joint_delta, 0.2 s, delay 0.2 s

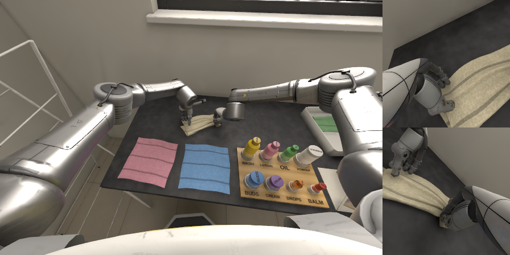R joints 71 50 -97 87 -138 38 -105, 663 -202 30, 0 0 -100, 99 14 1, 0, tips 19 53 131, 24 60 136, 6 62 136, -11 55 132. L joints 76 13 -92 43 -106 58 -113, 700 -28 25, -30 -6 -95, -93 -22 30, 39, tips 14 -23 134, 25 -78 135, 7 -78 135, -11 -79 132. Torso joints 802. Base. Head -4 52. Camera 131 -6 693, 61 -4 -79, -7 -100 0

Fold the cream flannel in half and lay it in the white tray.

R501500499499502500499500t502523486i498480490m500489494r500500500 L498506497517499504523503t500500500i501497501m500498501r500500500 B500500500
